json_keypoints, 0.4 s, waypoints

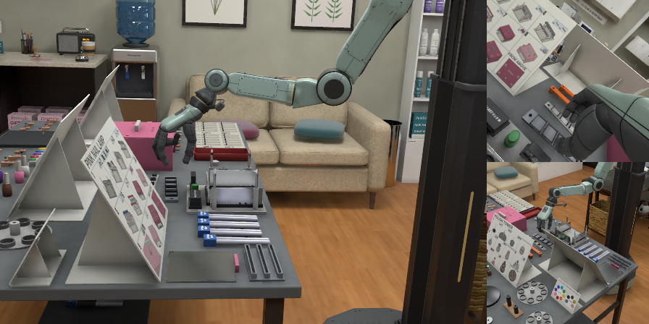R 713 -73 106, 2 1 -100, 99 17 2, 42, tips 19 26 149, 31 87 150, 8 87 150, -13 49 80. Base. Camera 677 1608 577, -10 -96 -27, -100 9 4
{"arm": {"points": [711.2, -74.5, 225.9, 682.2, -78.0, 105.4, 743.8, -67.7, 106.5], "thumb": [18.9, 25.6, 148.8], "index": [30.7, 87.1, 149.7], "middle": [7.8, 87.3, 149.9], "ring": [-13.2, 48.7, 79.6]}, "base": [0.0, 0.0, 0.000]}

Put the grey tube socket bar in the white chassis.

{"arm": {"points": [724.9, -84.3, 168.3, 696.5, -85.7, 47.6, 759.1, -82.5, 49.1], "thumb": [19.0, 25.4, 148.8], "ring": [-13.2, 48.7, 79.7]}}
